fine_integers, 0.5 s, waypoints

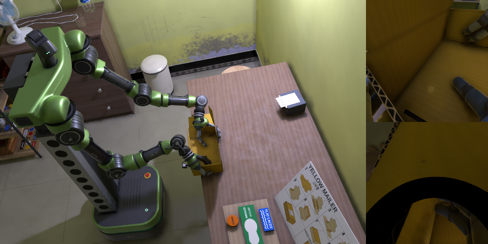R 630 -193 793, 60 2 -80, -4 100 0, 23, tips 0 -21 144, 12 21 146, -12 17 145. L 659 1 778, 45 -81 -38, -89 -45 -9, 76, tips 0 47 146, 12 -46 146, -12 -46 146. Base. Camera 704 -1132 2339, -10 63 -77, 99 -4 -16
62979,-19336,79285,-458,25021,113,2301,0,-2074,14423,1152,2146,14553,-1152,1728,14509,65935,130,77838,18807,-12357,13323,7602,0,4723,14581,1152,-4563,14641,-1151,-4615,14640,0,0,0

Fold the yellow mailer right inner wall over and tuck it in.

63265,-20163,79477,-597,25662,-79,0,0,411,13342,1151,-80,13776,-1151,-189,13755,65568,15,76268,19089,-12738,13398,7946,0,5172,14541,1152,-4399,14739,-1151,-4661,14648,7,-4,-5
